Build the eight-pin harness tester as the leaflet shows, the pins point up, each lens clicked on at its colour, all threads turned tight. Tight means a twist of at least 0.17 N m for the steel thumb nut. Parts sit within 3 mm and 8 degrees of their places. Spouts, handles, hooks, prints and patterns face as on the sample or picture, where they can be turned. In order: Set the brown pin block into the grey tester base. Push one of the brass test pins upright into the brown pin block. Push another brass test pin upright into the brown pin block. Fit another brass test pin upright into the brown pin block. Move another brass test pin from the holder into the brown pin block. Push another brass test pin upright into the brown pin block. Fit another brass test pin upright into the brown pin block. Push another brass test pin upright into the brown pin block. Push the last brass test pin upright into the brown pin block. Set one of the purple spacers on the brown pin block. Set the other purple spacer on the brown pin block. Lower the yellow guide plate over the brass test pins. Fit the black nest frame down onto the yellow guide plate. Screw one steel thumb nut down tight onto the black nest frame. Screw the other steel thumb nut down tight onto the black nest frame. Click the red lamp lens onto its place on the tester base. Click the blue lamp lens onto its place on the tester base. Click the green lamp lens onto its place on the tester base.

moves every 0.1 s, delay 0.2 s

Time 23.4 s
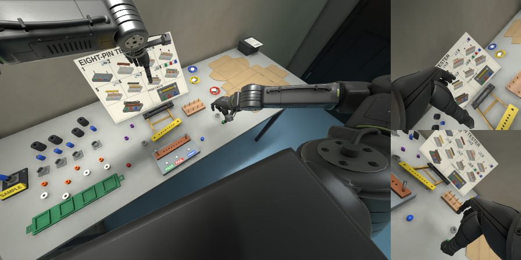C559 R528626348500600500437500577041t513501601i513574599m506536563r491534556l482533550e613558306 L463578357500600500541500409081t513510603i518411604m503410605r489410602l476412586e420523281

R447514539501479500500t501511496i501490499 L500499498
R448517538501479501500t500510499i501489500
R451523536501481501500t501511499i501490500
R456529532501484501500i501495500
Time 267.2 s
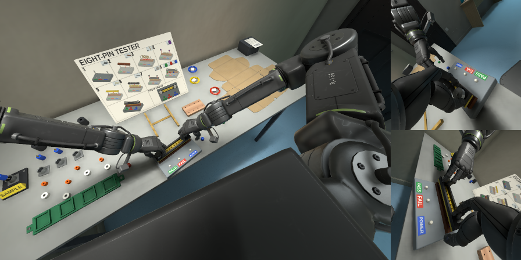C559 R499637324498600501400498509043t513512604i520567605m505567605r492534555l482533550e583550332 L467637305500600500407500462018t513476604i520445605m504445604r492464547l482465543e406534275

L500500499500502500500t503470486i497518493m501514494e502499501
Ri499501500 L500500499500504500500t502472487i497517493m501513494e501500501
L500500499500508500500t502473489i497516494m501512495e504498502
L500500499500512501500t502474489e506498504
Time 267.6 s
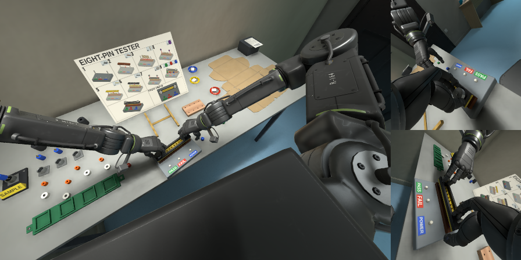C559 R499637324498600500400498509043t513512604i520567605m505567605r492534555l482533550e583550331 L467637305500600500407500464018t513476604i520445605m504445604r492464547l482465543e406534275

L500500499500517501500t502474490e508499506
L500499499500522500500e509500507
L500499499499525500500e510501508
Ri500499500 L500499499499519500500e508500506
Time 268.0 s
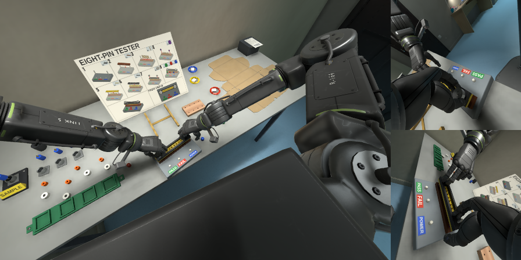C559 R499637324498600501400498509043t513512604i519567605m505567605r492534555l482533550e583550331 L467637305500600501402500479019t513476604i519445605m505445604r492464547l482465543e408533276

L500499499500511500500e505500504
Le501500501
Le500500500
Ri500499500 Le500500500
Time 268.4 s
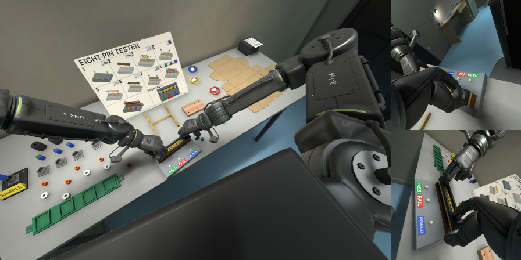C559 R499637324498600500400498509043t513512604i520567605m505567605r492534555l482533550e583550331 L467637305500600500400500499019t513477604i519445605m505445604r492464547l482465543e410533278

Le500500500
Le500500500
Ri501499500 Lt500474489i499515495m500511495e500500500
Le500500500
Le500500500
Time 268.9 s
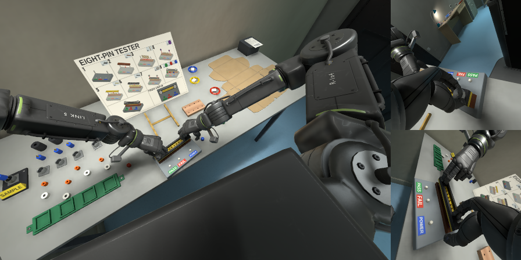C559 R499637324498600500400498509043t513512604i520567605m505567605r492534555l482533550e583551331 L467637305500600500400500499019t513477604i519445605m505445604r492464547l482465543e410533278

Lt500473489i498516495m500512495e496503498
hold
L500499498500501500500
Ri500499500 L500499499500511500500
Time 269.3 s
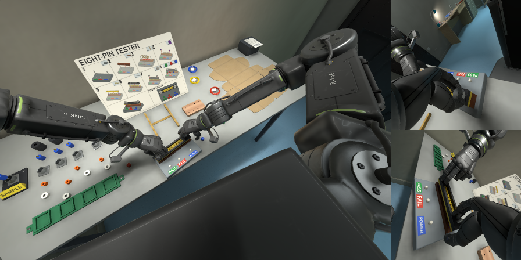C559 R499637324498600501400498510043t513512604i520567605m505567605r492534555l482533550e583551331 L467637305500600500400500499019t513476604i520445605m505445604r492464547l482465543e410533278

L500499499500521500500t501475490i498515494m500511495
L500499499500530500500t501476491i498514495e507510507
L500500499500531500500t501477491e503515505
L500500499500523500500
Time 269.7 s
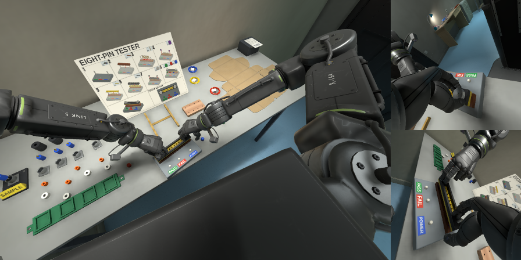C559 R499638324498600501400498510043t513512604i520567605m505567605r492534555l482533550e583551331 L467637305500600500400500510019t512476604i520445605m505445605r492464547l482465543e411535279

Ri499499501 Lt501476491
Lt501475490
Lt501474489i498515494
hold
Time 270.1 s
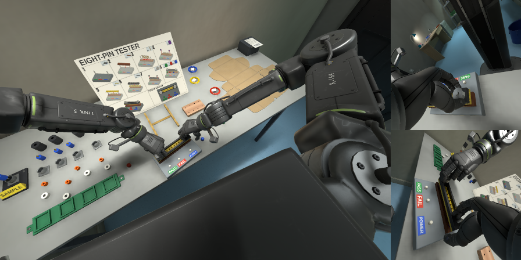C559 R499638324498600501400498509043t513512604i520567605m505567605r492534555l482533550e583551331 L467637305500600500407500537019t512477604i520445605m505445604r492464547l482465543e412538280

L500499499500502500500
L500499499500510500500t502472489m500512495e500507501
Rm500498501 L500499499500519500500t502471487i497516494m500513494e500515502
Ri500498499 L500499499500526500500t502470487e501521503
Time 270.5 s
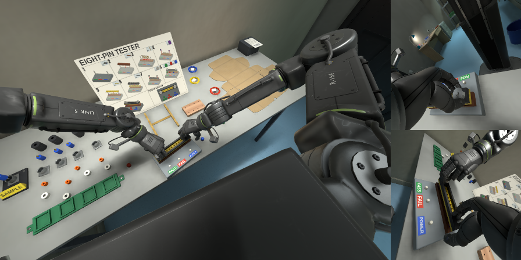C559 R499637324498600500400498509043t513512604i520567606m505567605r492534555l482533550e583551331 L467637305500600500408500538019t512476604i520445605m505445604r492464547l482465543e412539281

L500499498500527500500e502520503
L499499498500520500500i498517494
hold
hold
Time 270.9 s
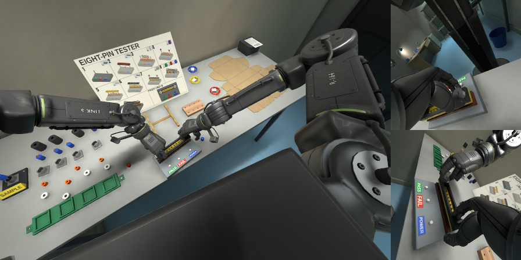C559 R499637324498600500400498509042t513512604i520566605m505567605r492534555l482533550e583550331 L467636305500600500420500560019t514477604i519445605m505445604r492464547l482465543e412544281

Ri500501500
hold
L499499498500503500500e498505499
Ri500501501 L499499498500515499500e501513502
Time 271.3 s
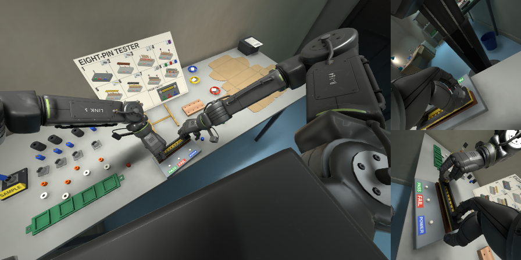C559 R499637324498600501400498509042t513512604i520565605m505567605r492534555l482533550e583550331 L467636305499600500426500567019t514477604i519445605m505445604r492464547l482465543e413545282

L499499498500527499500e505521503
L499499498500525500500t499470487m500512495
Ri500501500 L499499498500515500500
hold
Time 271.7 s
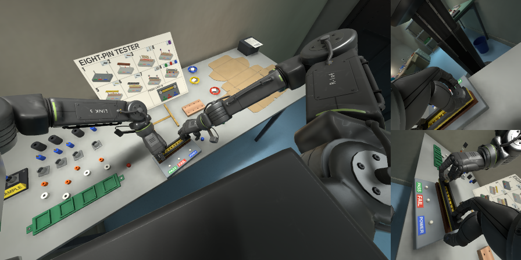C559 R499637324498600500400498509042t513512604i520566605m505567605r492534555l482533550e583551331 L467637305500600500440500580019t515477604i519445605m505446604r492464547l482465543e413549282

Rm500497501 Lt497471487
hold
Lt497477492i499513496m500509497
Rm499497501 Lt499492498i500504499m500503499
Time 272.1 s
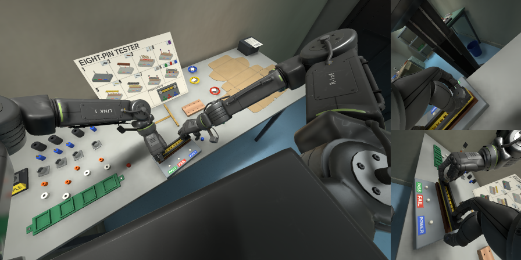C559 R499637324498600500400498509042t513512604i520566605m505567605r492534555l482533550e583551331 L466637305500600500446500584019t514477604i519445605m505446604r492464547l482465543e414551283

Ri500502500 Lt500501500i500499500m500499500
Rm499496501 Lt500501500i500499500
Lt500501500i500498500m501498500
Lt500502500i500498500m501498500
Lt500506500i500494500m500494500r500501501l500501501
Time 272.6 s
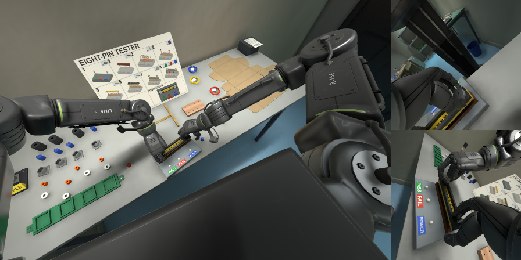C559 R499637324498600501400498509043t513512604i520566605m505567605r492534555l482533550e583551331 L466637304500600500446500584023t515479605i519443605m505444605r492464547l482465543e414551283

Lt499507500m500492500l500500502
L501500500t499505500r500502505l500501503
Lt499502500i501498500m500498500r500501503l501502504
Rm500497502 Lt499500500r500501506l501502504
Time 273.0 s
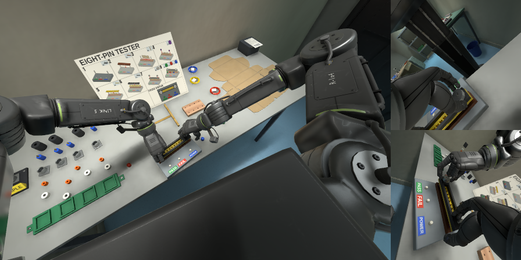C559 R499637324498600501400498509042t513512604i520566605m505566605r492534555l482533550e583551332 L466637304500600500447500585033t514484605i519439605m505439605r492464548l482465544e414551283

Ll500500503
Rm501497502 Lr500501504l500500502
Lr500500502
Ri500499500
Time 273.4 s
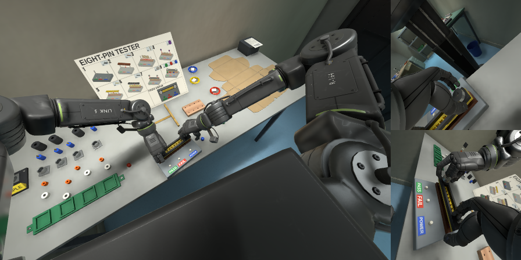C559 R499637324498600501400498509043t513512604i520567605m505566605r492534555l482533550e583551332 L467637305500600500446500584037t513486605i520437605m505436605r492466553l482467548e415551283

Rm500498501 Ll500500501
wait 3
Rm500498501
hold
Ri500499500m500499501
hold
hold
R502494499m500499502e501496500 L500494500t500503500i500497500m500497501
R504483501e508491497 L500489500
R514476514500497498500e513478493 L500486504500498500500t500502500e499494500
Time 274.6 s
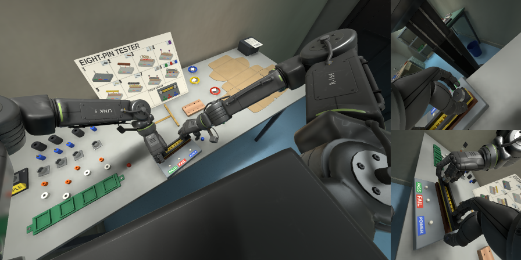C559 R499637324498600501400498510043t513512604i520567605m505567605r492534555l482533550e583551331 L467637304500600500446500584037t513485605i520437605m505436605r492466555l482467550e415551283

R524476527500493499500m499497499e512464492 L500488507500495500500m500499500e498497500
R530485535500491499500e508463493 L500493511500493500500
R529494538500491500500m499498498e509480493 L499497514500492500500
R527500537501491500500m500501499e518506490 L499499516500491500500
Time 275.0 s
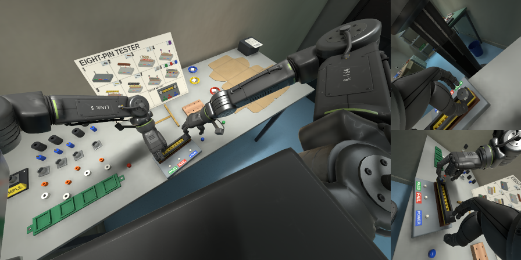C559 R505631329500600500400500505042t513512604i520566605m505566607r492534555l482533550e587545329 L467633306500600500444500583042t513488605i520434605m505434606r492466555l482467550e414549282

R529504540501488500500e527531486 L499500518500489500500
R536508544500485500500 L500500520501488500500
R542511548500483500500 L500503517501489500500
R543514550500483501500 L499506512501492500500
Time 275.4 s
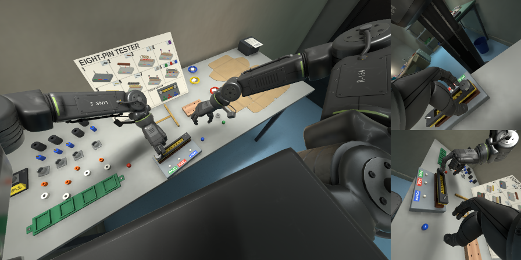C559 R514631343501600500400501493042t513512604i520566605m505566605r492534555l482533550e593544325 L466632312500600499435500576042t513488605i520434605m505434605r492466555l482467550e414550283

R540518549500484501500 L498510506
R537521547501486501500 L498512502
R528524536501489500500 L499512499500500500500
R519524524 L500509498
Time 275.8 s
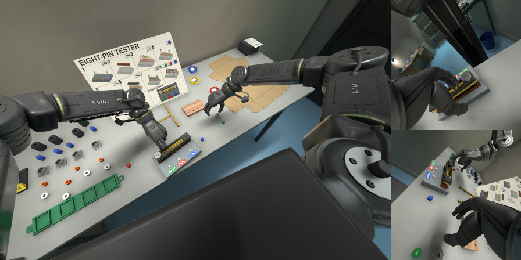C559 R528637360500600499404499474042t513512604i520566605m505566605r492534555l482533550e596554323 L466635316500600500428500570042t513488605i520434605m505434605r492466555l482467550e415552283

R509518511501497499500 L500507498
R504510504 L500505498
L499506498
Li500499500
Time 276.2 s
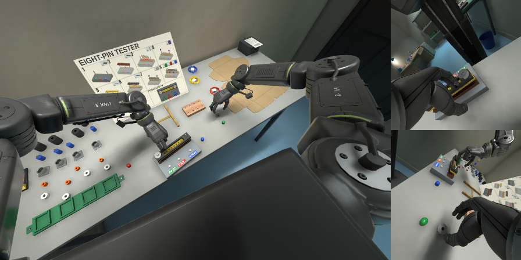C559 R535644369499600499406499466042t513512604i520566605m505566605r492534555l482533550e590561326 L466637316500600500428500570041t513488605i520434605m505434605r492466555l482467550e416554283

L499505499m500498501
Li500498501
hold
Li500498501
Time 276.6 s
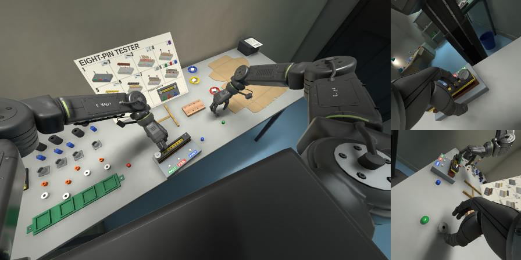C559 R535645369500600500406500466042t513512604i520566605m505566605r492534555l482533550e589562327 L466638317501600499428501570041t513488605i520435605m505435605r492466555l482467550e416555284

Lm500497501
R499499499 Li500497501
R498498499
hold
R498499499 Li500497500m500497501
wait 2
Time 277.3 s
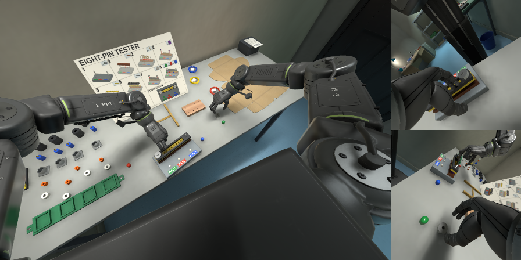C559 R535645369500600500406500466042t513512604i520566605m505566605r492534555l482533550e589562327 L466637317501600499428501570041t513488605i520434606m505434605r492466555l482467550e416555284

hold
hold
Li500496501
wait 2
R500505498 Lm500497502
R501512498
R501520497
R501524497
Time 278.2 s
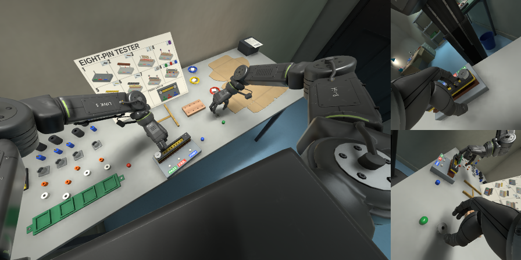C559 R535645369500600500406500466042t513512604i520566605m505566605r492534555l482533550e589562327 L466637317501600499428501570042t513488605i520434606m505433605r492466555l482467550e416555284

R500522498 Li500496500
R500518499
R499511499 Li499495500
R500506499
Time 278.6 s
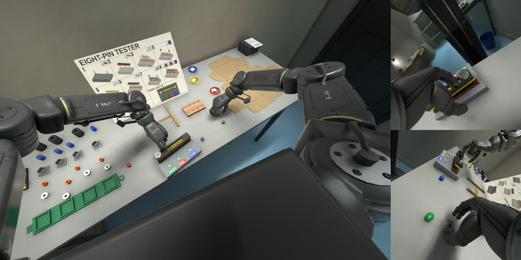C559 R535652369500600500406500466042t513512604i520566605m505566605r492534555l482533550e587566327 L466637317501600499428501570042t513488605i520434606m505434605r492466555l482467550e416555284

hold
Li500499500
Li501503500
Lm500495502
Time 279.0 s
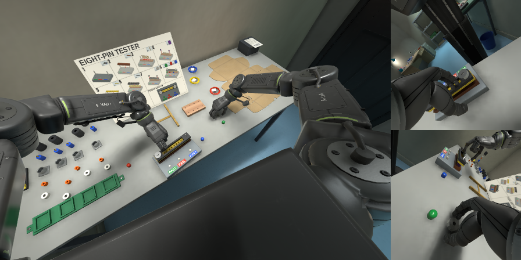C559 R535656369500600500406500466042t513512604i520566605m505566605r492534555l482533550e585569327 L466637317501600499428501570043t513488605i519430606m505434605r492466555l482467550e416555284

Li501503500
Rt500503500i500497500m500497500
R499499499t500505500i500495500m500495500 Li500502500
Ri500495500m500495500
Rt500504500i500495500m500495500
Rt500504500i500495500m500495500 Li499502499m500495502
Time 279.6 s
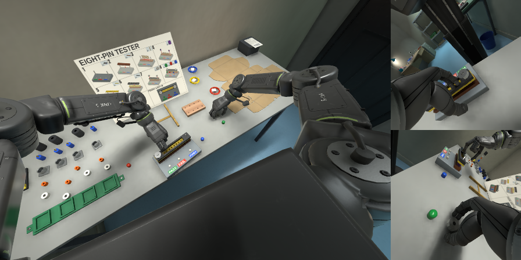C559 R535656369500600500406500466038t513514604i520564605m505564605r492534555l482533550e585569327 L466637317501600500428501570042t513488605i520432606m505434605r492466555l482467550e416555284

Rt500504500i500495500m500495500 Lm500494503
Rt499504500i500495500m500495500
Rt499504500i500495500m500495500 Li500503500
Rt500504500i500495500m500495500
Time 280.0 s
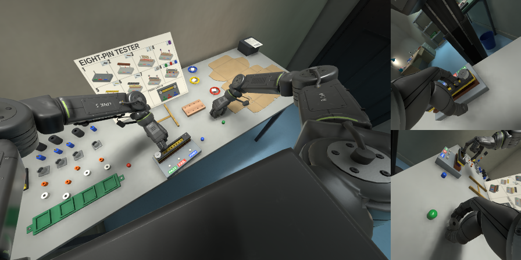C559 R535655369500600500406500466027t513518604i520558605m505558605r492534555l482533550e585568327 L466638317501600500428501570042t513488605i520432605m505434604r492466555l482467550e416555284

Ri500499499m500498499 Li500503500
Rt501511498i499496499m500496498r500500499l500500499 Lm500493503
Rt502518495i499494498m500494497r500500497l501500498
R499498499t502519494i499492497m500492496 Li500504500
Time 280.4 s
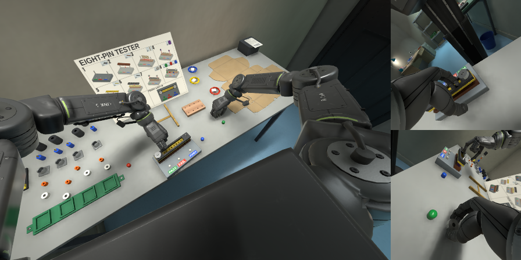C559 R535655369500600500406500466023t513519605i520555606m505554606r492534555l482533550e585568327 L466637317501600500428501570042t513488605i520433605m505434605r492466555l482467550e416555284

R499488499t501519494i499489497m500490496l501500498
R498475498r500500498l500500498e509483499 Lm500492503
R494461493500504500500t501517495r500500498e517473497
R487454486500508500500r500500498l500500498
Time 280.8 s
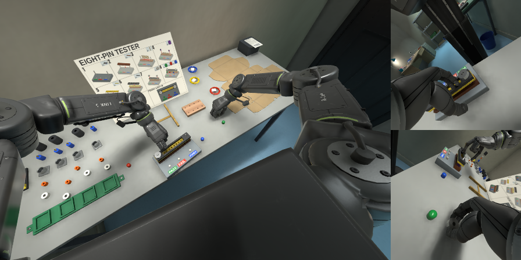C559 R535655369500600500406500466020t513522604i520555605m505555605r492534553l483533548e586568327 L466637317501600500428501570042t513488605i520433605m505434605r492466555l482467550e416555284

R479457478500515500500
R473465472500519500500r500500498l500501498
R471474469500522500500 Li500504500m500491502
R470480469499523500500
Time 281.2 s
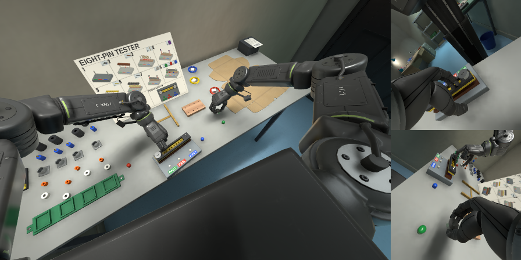C559 R532641365500600501403500474020t513522604i521554605m505554605r492534551l482533546e593558325 L466637317501600499428501570042t513488605i520433605m505434605r492466555l482467550e416555284

R471484470499523501500t501518494r500501498l500501499e506488496
R472487471499524501500e503491498 Li500505500
R473488471499523501500e503498497 Lm500491502
R473489471499523501500e502504498
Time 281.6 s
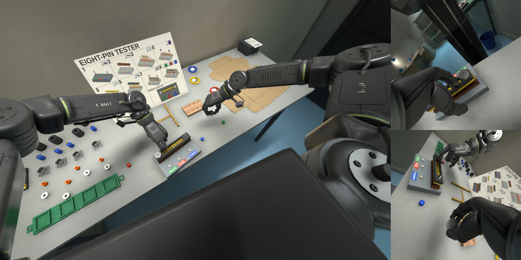C559 R522633355501600501400501500020t513522604i521554605m505554605r492534549l482534544e598552322 L466637317501600499428501570042t513488605i520433605m505434605r492466555l482467550e416555284

R472490471500523501500r499501499l500500499e498509501 Li500505499m500490502
R471491471500524500500
R470492470500524500500
R469492469500524501500
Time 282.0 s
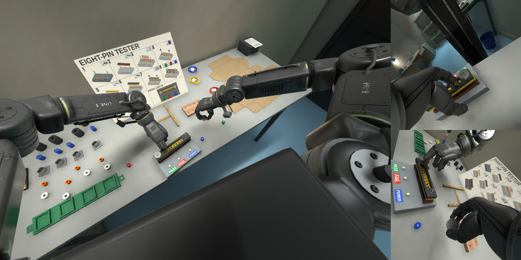C559 R513630345501600500404501527020t513522604i521554605m505554605r492535548l482535543e599552321 L466637317501600499428501570042t513488605i520433606m505434605r492466555l482467550e416555284

R466495467501524501500 Li500499501
R465498465501523501500 Li500497501
R469505470501518501500 Li500496501
R478510477500512501500
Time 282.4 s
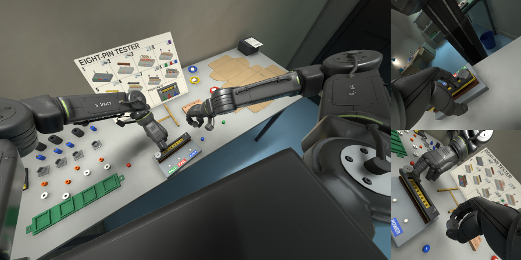C559 R503627335501600500415501553020t513522604i521554605m505554605r491535547l482535543e594557325 L466637317501600500428501570041t513488605i520437605m505432605r492466555l482467550e416555284

R488510487500506501500 Li500495500m500492503
Li500494500m500493503
hold
Lm500493502
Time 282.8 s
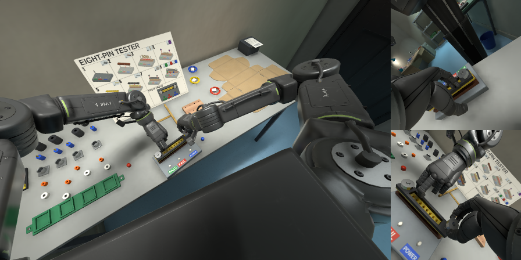C559 R495630326500600500425500566020t513522604i521554605m505554605r491535547l482535543e583565329 L466637317501600500428501570041t513488605i520436605m505432605r492466555l482467550e416555284

Li500501500
Li500502500
hold
R500500500e498497501 Lm500493503
Li500502500
hold
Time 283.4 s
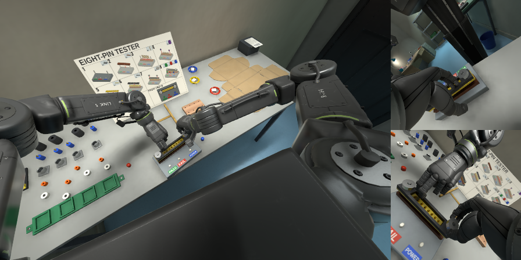C559 R494630326500600500425500567020t513522604i521554605m505554605r491535547l482535543e583566329 L466637317501600500428501570043t513488605i520432605m505433605r492466555l482467550e416555284

R500501499t502518495m499491497r500501500 Li500502500
Li500502500
R500500499 Li500502500
hold
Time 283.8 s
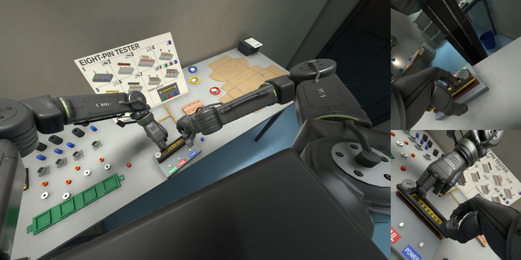C559 R494631326500600500425499567020t513522604i521554605m505554605r491535547l482535543e582566330 L466637317501600500428501570042t513488605i520433605m505433605r492466555l482467550e416555284

hold
Lm501493502
Li501501500
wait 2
R500502502499501499500
R499505505 Li499500500
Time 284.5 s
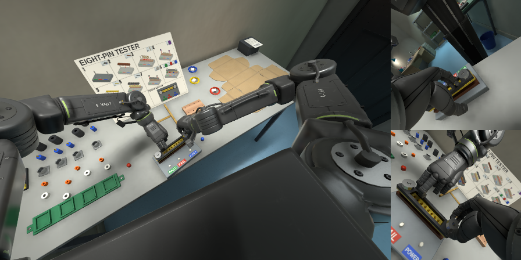C559 R494631326499600500425500567020t514522604i521554605m504554605r491536547l482535543e582566330 L466637317501600500428501570042t513488605i520434605m506433605r492466555l482467550e416555284

R499507506
R499506505 Lm500493502
R499505503
R499504502 Li500499500
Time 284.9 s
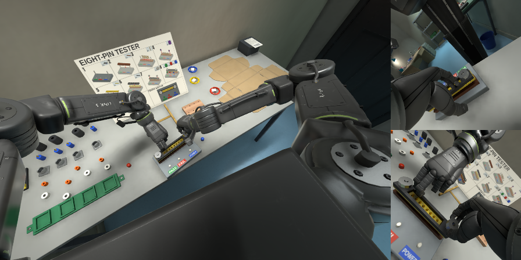C559 R494633328500600499426501567019t514522604i521554605m504554605r491536547l482535543e582566330 L466637317501600500428501570042t513488605i520434605m505433605r492466555l482467550e416555284

R499504500
R500504500
hold
Rt500519494m501493497
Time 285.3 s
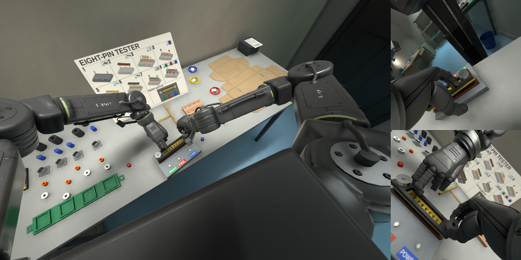C559 R494634328500600499426501567019t514522604i521554605m504553605r491536547l482535543e582567330 L466637317501600500428501570042t513488605i520434605m505433605r492466555l482467550e416555284

hold
hold
R500501499 Lm500494503
R500503499
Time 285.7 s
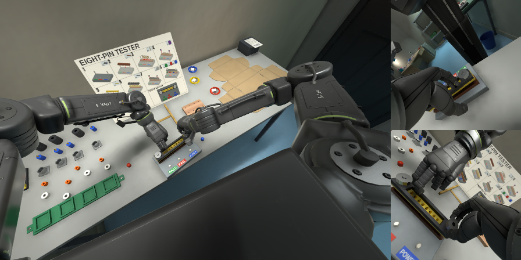C559 R494635329500600499426501567020t513522604i521554605m506554605r491536547l482535543e582567330 L466637317501600500428501570042t513488605i520434605m505433605r492466555l482467550e416555284

R500504499
R500504500 Li500499500
hold
R500501500
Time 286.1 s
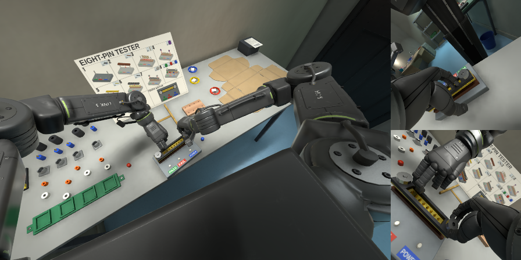C559 R494636328500600499426501567020t513522604i521554605m506554605r491536547l482535543e582568330 L466637317501600500428501570042t513488605i520433605m505433605r492466555l482467550e416555284

hold
Lm501494502
hold
Rt501514496i498492497m499494498
Rt500505499i499497499m500498499
Rt500499500i500501500m500501500 Li500501500
Rt500499500i500502500
Rt500499500i500502500m500502500
Rt500498500i500502500m500503500
Rt500495500i500507500m500507500r500499501l500500501
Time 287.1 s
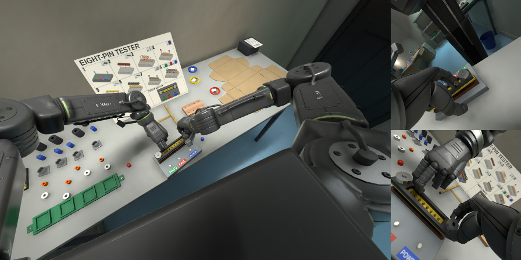C559 R494636329500600499426501567023t513519605i521556605m506555605r491536547l482535543e581568330 L466637317501600500428501570042t513488605i520433605m505433605r492466555l482467550e416555284

Rt500491500i500510500m500511500r500500503l501498502
Rt500494500i499509500m500509500r500499503l500499503
Rr500498504l501498504
Rr500498505l500499505 Lm500496502
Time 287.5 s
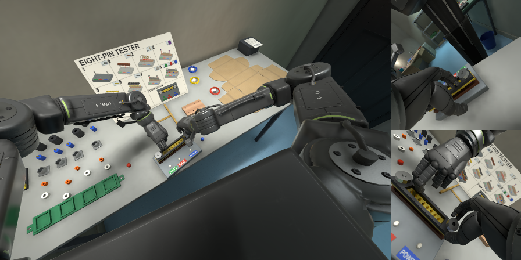C559 R494636328500600499426501567037t513514605i521563605m506564605r491536549l482534544e581568329 L466637317501600500428501570043t513488605i520433605m505432605r492466555l482467550e416555284

Rr500499504
R497500499r500500503
R489499500
R480497501r500500501
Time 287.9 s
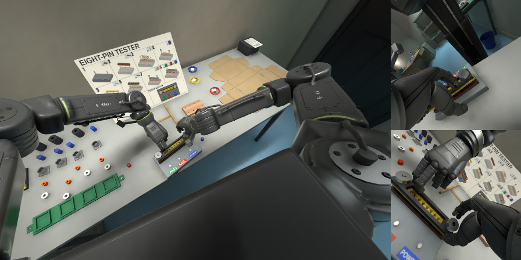C559 R494636328500600499426501567042t513512605i520567605m506567605r491534554l482532549e581568329 L466637317501600500428501570043t513488605i520433605m505432605r492466555l482467550e416555284

R475497504r500500501
R477498508e478500508 Lm500497502
R484499514t499504500e485497506
R492500518e493494504
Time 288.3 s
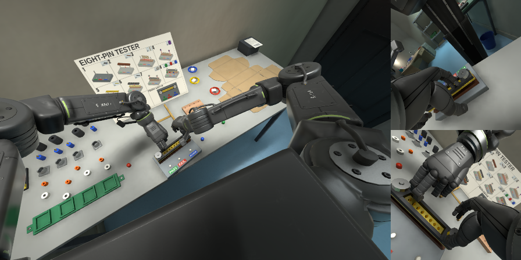C559 R488636329500600499426501567046t514508605i520567605m506567605r492534555l482532549e576569331 L466637317501600500428501570042t513488605i520433605m505432605r492466555l482467550e416555284

R501500519t496506499
R510500517 Lm501497502
R517500511t493502499
R520501503t495499500 Lm501498502
